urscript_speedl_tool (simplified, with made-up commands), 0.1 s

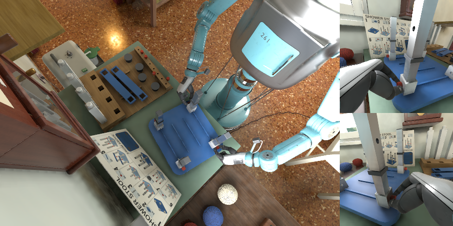R 162 921 369, 34 71 -61, -87 0 -49, 3, tips 15 35 123, 16 59 125, 7 45 63. L 300 920 134, -37 72 59, 85 0 53, 2, tips 14 -36 123, 16 -61 125, 7 -45 63. Base. Camera 1732, 7 95 32, 100 -7 0

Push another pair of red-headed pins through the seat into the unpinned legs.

right: speedl(in_tool([0.000, 0.006, 0.001, 0.00, 0.00, 0.00]), a=5)
right: rq_move(255)
right: set_thumb([0.000, 0.000, 0.000])
right: set_index([0.000, 0.000, 0.000])
right: set_middle([0.000, 0.000, 0.000])
left: speedl(in_tool([0.000, 0.000, 0.000, 0.00, 0.00, 0.00]), a=5)
left: rq_move(255)
left: set_thumb([-0.014, 0.006, 0.006])
left: set_index([0.000, 0.000, 0.000])
left: set_middle([0.000, 0.000, 0.000])
set_base([0.000, 0.000, 0.00])
